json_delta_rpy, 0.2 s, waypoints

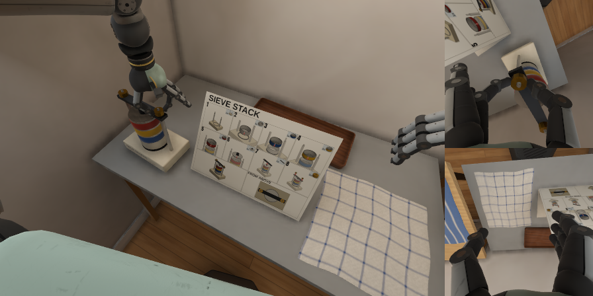R 404 -297 394, 1 0 -100, 24 97 0, 112, tips 0 -65 145, 23 64 147, 0 64 147, -23 64 147. L 543 320 257, 0 -1 -100, -65 76 -1, 23, tips 0 22 144, 23 -90 140, 0 -20 146, -23 -86 141. Base. Camera 127 19 689, 59 14 -80, 24 -97 0

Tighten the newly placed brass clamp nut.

{"right": {"position": {"x": 0.0, "y": -0.5, "z": -0.2}, "rotation": {"roll": 0.0, "pitch": -0.1, "yaw": 0.5}, "grip": 0.90, "thumb": {"thumb_x": 0.0, "thumb_y": -0.4, "thumb_z": -0.1}, "index": {"index_x": 0.0, "index_y": 0.3, "index_z": -0.1}, "middle": {"middle_x": 0.0, "middle_y": 0.3, "middle_z": -0.1}, "ring": {"ring_x": 0.0, "ring_y": -0.8, "ring_z": 0.8}}, "left": {"position": {"x": 0.5, "y": -1.9, "z": 0.0}, "rotation": {"roll": 0.1, "pitch": -0.3, "yaw": -54.4}, "grip": 0.07, "thumb": {"thumb_x": 0.0, "thumb_y": -15.9, "thumb_z": -5.9}, "index": {"index_x": 0.0, "index_y": 2.6, "index_z": 1.4}, "middle": {"middle_x": 0.0, "middle_y": 20.9, "middle_z": -8.4}, "ring": {"ring_x": 0.0, "ring_y": 8.8, "ring_z": 4.1}}, "base": {"forward": -0.1, "left": 0.0, "turn_left": 0.0}}
